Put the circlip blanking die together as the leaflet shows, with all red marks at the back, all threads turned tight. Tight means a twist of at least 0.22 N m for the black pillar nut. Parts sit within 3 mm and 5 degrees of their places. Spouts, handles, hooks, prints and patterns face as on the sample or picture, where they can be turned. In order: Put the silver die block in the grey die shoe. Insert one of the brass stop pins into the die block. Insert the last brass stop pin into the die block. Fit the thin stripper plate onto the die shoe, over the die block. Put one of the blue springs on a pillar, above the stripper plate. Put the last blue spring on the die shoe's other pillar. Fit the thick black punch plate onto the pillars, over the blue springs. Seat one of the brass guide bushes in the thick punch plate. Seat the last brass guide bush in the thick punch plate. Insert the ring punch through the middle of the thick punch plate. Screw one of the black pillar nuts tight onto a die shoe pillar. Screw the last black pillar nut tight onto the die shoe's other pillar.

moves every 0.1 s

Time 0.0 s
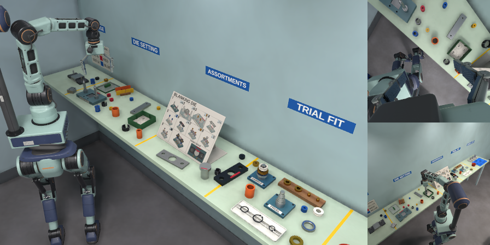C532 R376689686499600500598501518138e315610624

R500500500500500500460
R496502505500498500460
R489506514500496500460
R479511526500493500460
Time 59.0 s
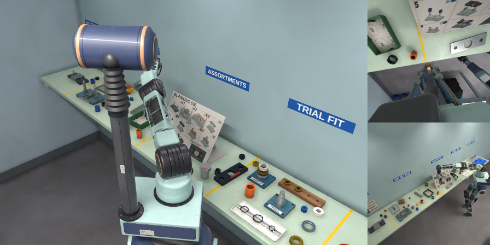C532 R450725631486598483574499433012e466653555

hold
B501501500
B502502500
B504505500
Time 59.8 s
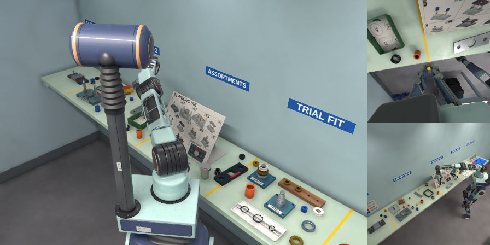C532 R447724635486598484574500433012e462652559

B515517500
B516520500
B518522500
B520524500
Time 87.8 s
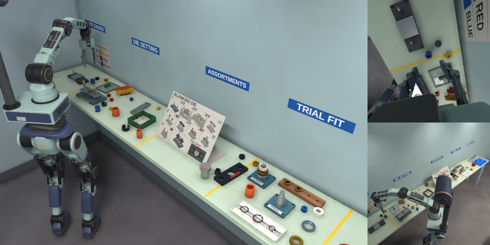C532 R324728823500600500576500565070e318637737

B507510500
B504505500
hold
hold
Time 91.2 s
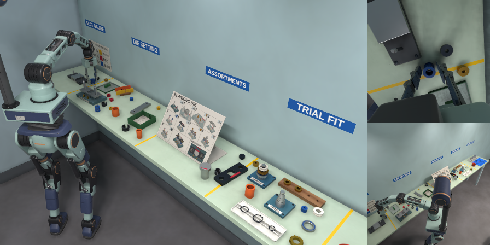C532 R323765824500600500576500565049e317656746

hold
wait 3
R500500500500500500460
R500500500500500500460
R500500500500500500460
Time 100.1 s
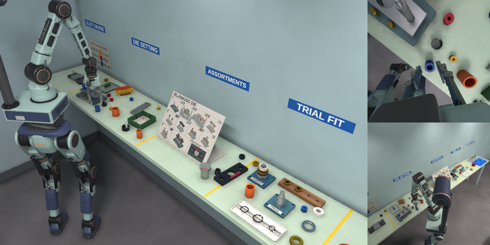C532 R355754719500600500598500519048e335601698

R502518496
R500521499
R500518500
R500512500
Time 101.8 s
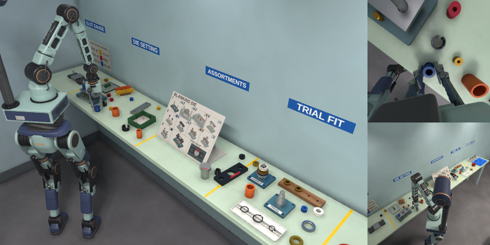C532 R356764718500600500598500519033e342608704

hold
hold
hold
hold
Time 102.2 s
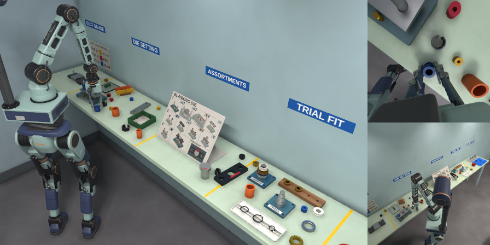C532 R356764718500600500598500519033e342608704

R500495500
R500486500
R500473500
R500460499
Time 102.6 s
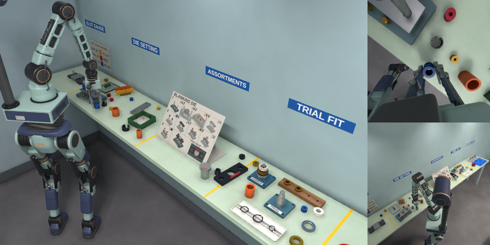C532 R356756718500600500598500519033e338604699

R500452500
R499448501499501500500
R498452509499504500500
R495458522500509500500
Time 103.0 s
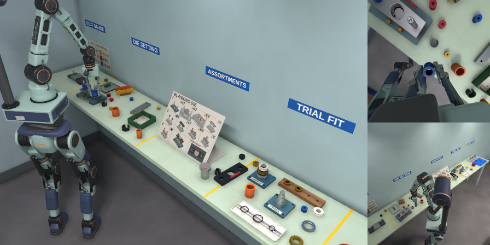C532 R355737719501600500599499516033e324592685

R493470532500514501500
R491486538500517501500
R491497540500518501500
R491500541500518500500
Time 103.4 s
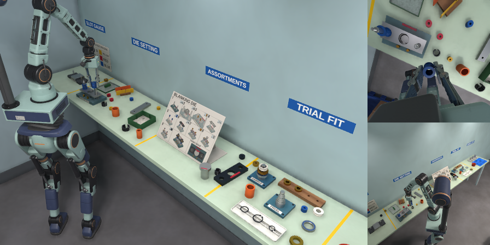C532 R352729737500600499599500489033e320592688

R491500539501518500500
R491500537501517500500
R493502531501514500500
R496505521501510500500
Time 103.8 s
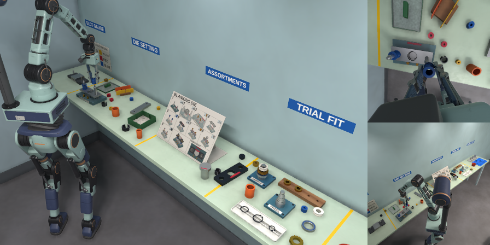C532 R349729752500600500594500466033e319596698

R498505511501505500500
R499503505500502500500
R499501502
hold
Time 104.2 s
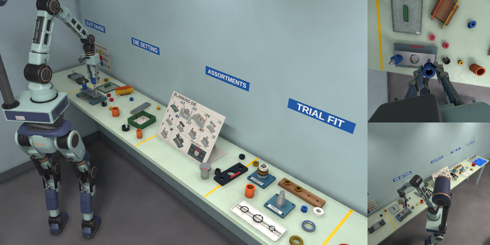C532 R348731754500600500593500463033e319597700

hold
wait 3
R499507498
R498513496
R498516497
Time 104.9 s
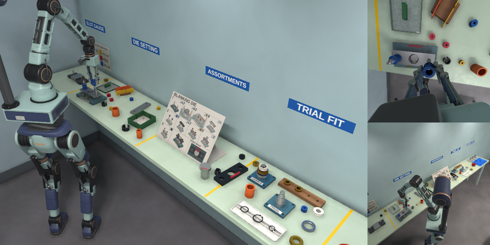C532 R348734753500600499593500463033e320598702

R500516500
R500518500
R500520501
R500524500
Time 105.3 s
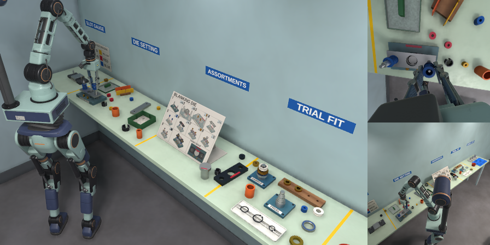C532 R348742753500600499593499463033e322602707

R500527500501500500500
R500522500
R499513500
R499506500
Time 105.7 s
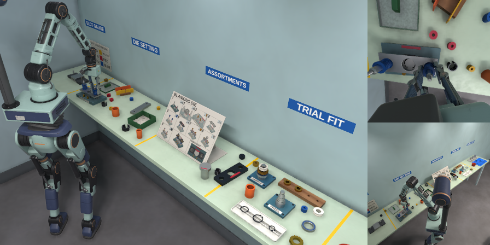C532 R348751752500600500593500463033e325606712

hold
R500502500
hold
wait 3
R500502500500500500540
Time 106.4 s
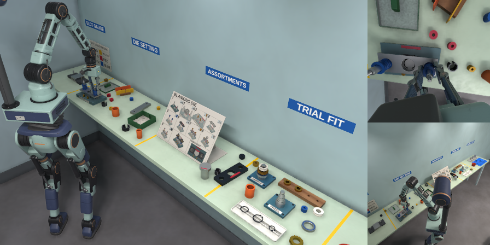C532 R348751752501600500593499463033e325606712

R500502500500500500540
R500502500500500500540
R500500500500500500537
hold
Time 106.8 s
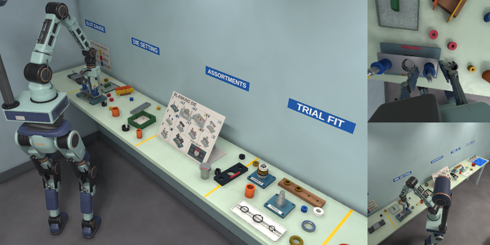C532 R348751752501600500593499463072e325607713

hold
hold
hold
R500496500
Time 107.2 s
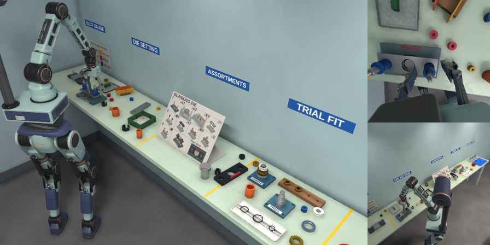C532 R348751753501600500593499463077e325607713

R500489500
R500480499
R500472499
R500466500
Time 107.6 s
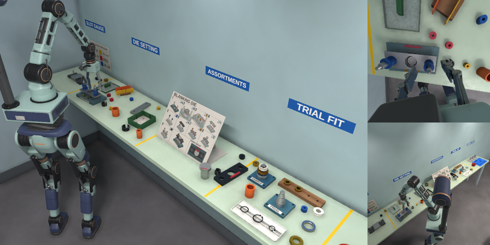C532 R348742752501600500593500463077e322602707

R500463500
R500468500
R500477500
R500487501
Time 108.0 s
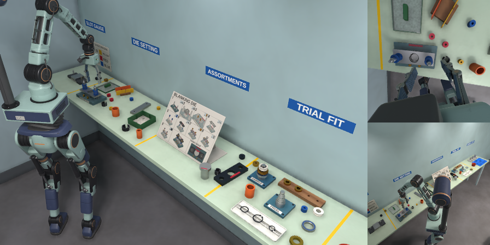C532 R348730752500600500593500463077e318597699

R500494501
R500499500
hold
hold
B499499500
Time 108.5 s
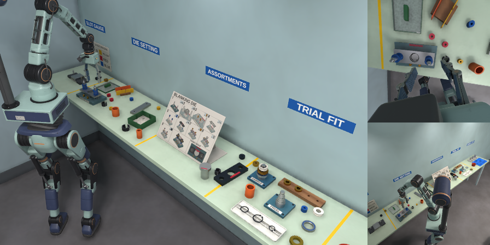C532 R348729752500600500593500463077e318596698

B498497500
B495494500
B492490500
B489486500
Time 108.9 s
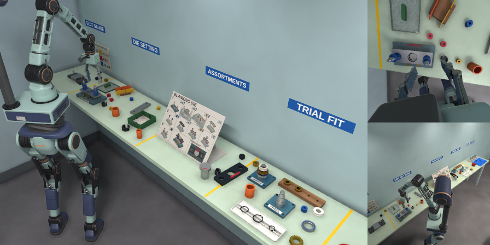C532 R350729750500600500593500463077e320596696

B487483500
B485481500
B482478500
B480475500
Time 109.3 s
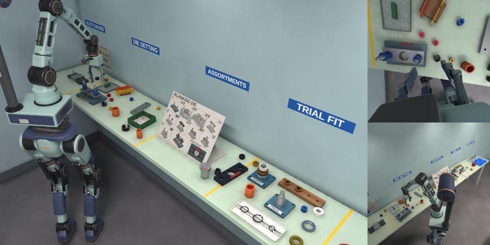C532 R357729743500600500593500463077e328596689

B478472499
B476470499
B475468500
B473466500
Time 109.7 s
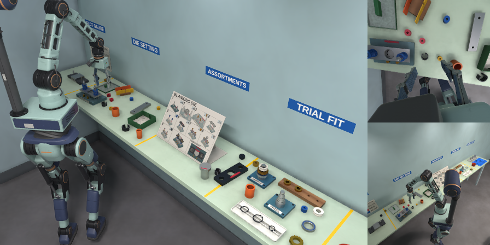C532 R369729731500600500593500463077e339596677

B472465500
B470463500
B470462500
B469462499
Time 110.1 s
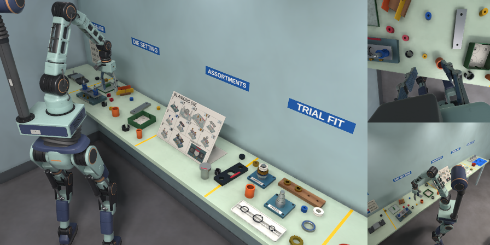C532 R383729717500600500593500463077e354596663

B469461499
B468460500
B469461500
B470462500
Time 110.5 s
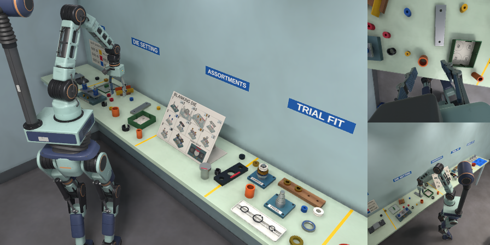C532 R397729703500600500593500463077e369596647

B470462500
B470463500
B471464499
B473466499
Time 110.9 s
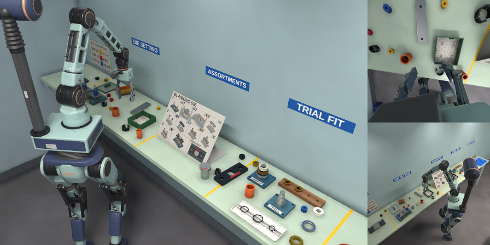C532 R413729686500600500593500463077e384596632

B475468500
B476470500
B478472500
B480475500
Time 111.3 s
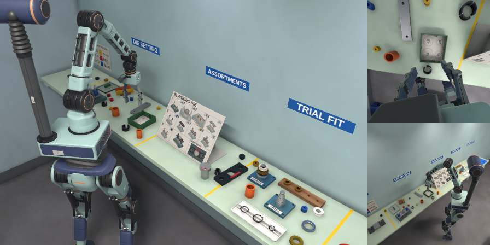C532 R425729674500600500593500463077e396596620

B482477500
B484480500
B486483500
B489486499
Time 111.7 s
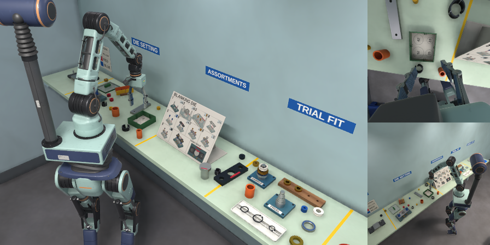C532 R433729667500600500593500463077e404596612

B492489499
B494493500
hold
hold
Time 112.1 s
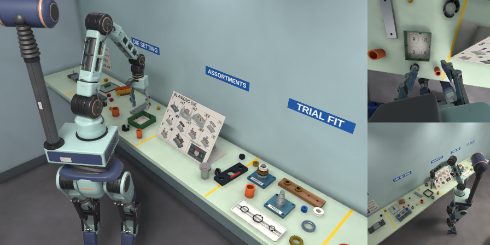C532 R436729663500600500593500463077e407596609

hold
hold
hold
R508500493500501500500
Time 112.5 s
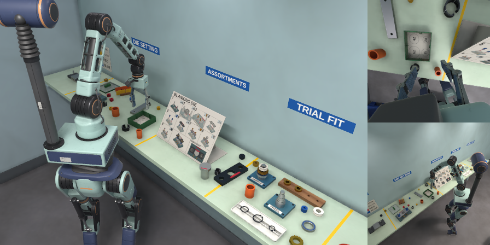C532 R436729663500600500593500463077e406596609

R517501484500502500500
R528501473500504500500
R536501465500505500500
R543500460500505500500
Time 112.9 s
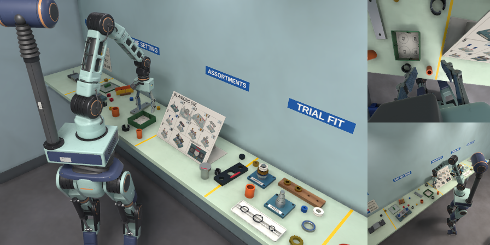C532 R447729653500600500591500458077e410595605

R546501456500506500500
R548501454500506500500
R547501455500506500500
R547501455499506499500
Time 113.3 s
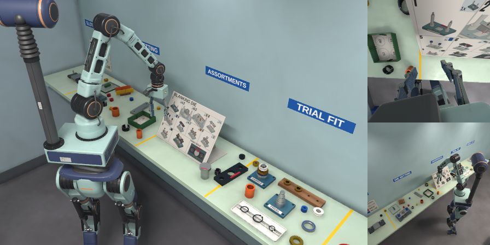C532 R467729633500600501587501450077e418595599

R547502456499506499500
R548502456499506500500
R548501457500506500500
R549501457500506499500
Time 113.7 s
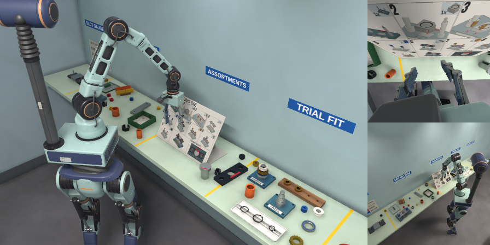C532 R487730614499600500582501443077e429598595

R549501458500506499500
R549501459499506499500
R551501460499506499500
R551501461500506499500
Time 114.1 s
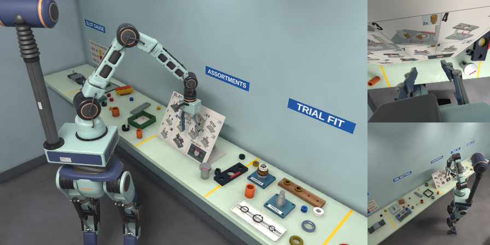C532 R509730597500600500577500436077e441604591

R551502460500506500500
R551502461500506500500
R552501462500506499500
R551501462500506499500
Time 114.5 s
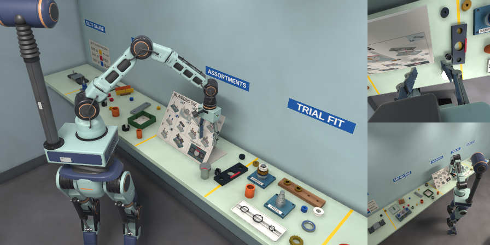C532 R531731580499600500570501429077e456616585

R551502461500506499500
R550509462500506499500
R547517465499506498500
R535530474499504498500
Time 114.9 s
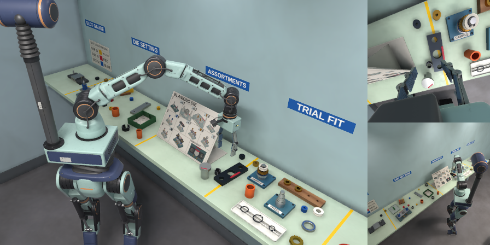C532 R549734565498600500565501424077e471635575

R521538485500502498500
R509534495
R504523500500501499500
R501512501
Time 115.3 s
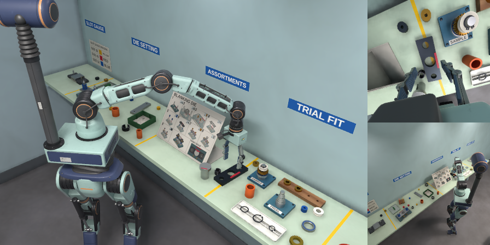C532 R557748560499600500562501422077e476648572

hold
R500501500
hold
hold
hold
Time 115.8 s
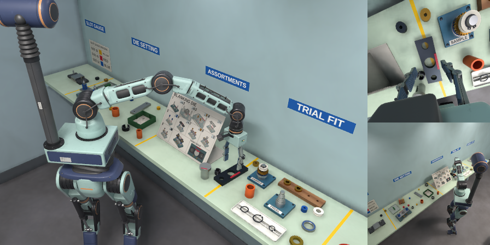C532 R557750559500600500562500422077e477649572

hold
R500508499
R500518497
R500527497
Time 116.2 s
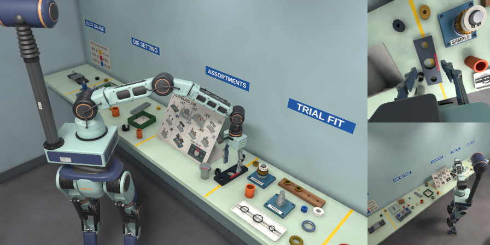C532 R557753559499600500562500422077e477651572

R500529497
R499524499
R500517499
R500508500
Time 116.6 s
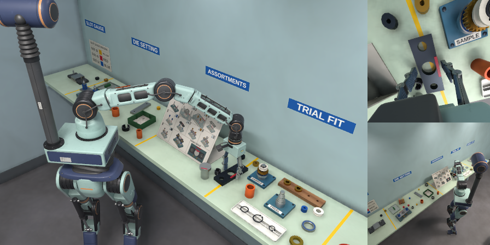C532 R557764558499600500562500422077e479657571

R500503500
hold
hold
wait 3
R500500500500500500460
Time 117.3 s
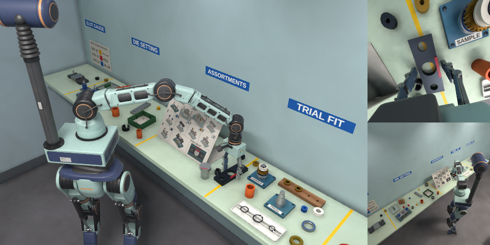C532 R557764558500600500562500422077e479657571

R500500500500500500460
R500500500500500500460
R500500500500500500460
R500500500500500500490
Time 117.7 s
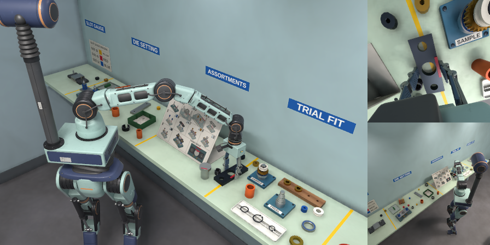C532 R557764558500600500562500422061e479657571

R500500500500500500490
R500495500500500500490
R500485500
R500467500
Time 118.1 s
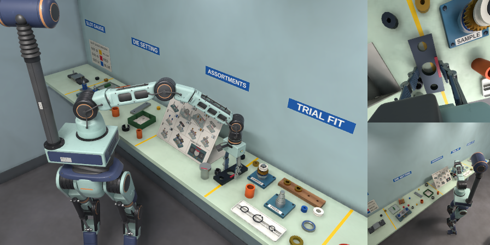C532 R557763558499600500562501422061e479656571

R502447500
R500432499
R498428498
R488436491500497499500
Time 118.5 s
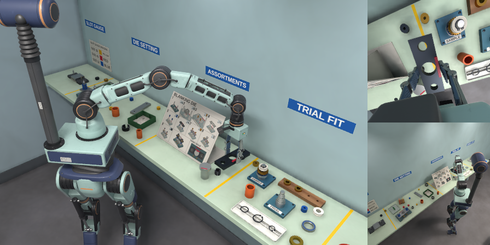C532 R557736558500600500562500422061e474643571

R470456479500493499500
R453474480500489500500
R442486495500486501500
R440493517499485501500
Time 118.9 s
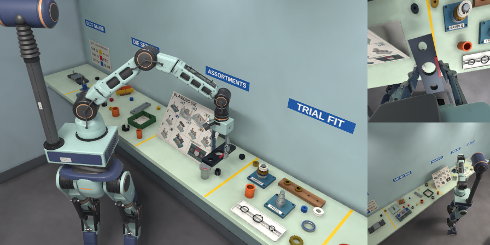C532 R539728552501600501573500432061e461620570

R443495534499486501500
R448494544500487501500
R452495549500487501500
R454496549500488501500
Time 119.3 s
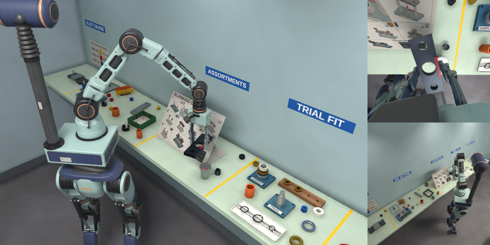C532 R514728571501600499587499450061e446605577

R454496551500488501500
R454495550500488501500
R454495550500489501500
R454495550501488501500
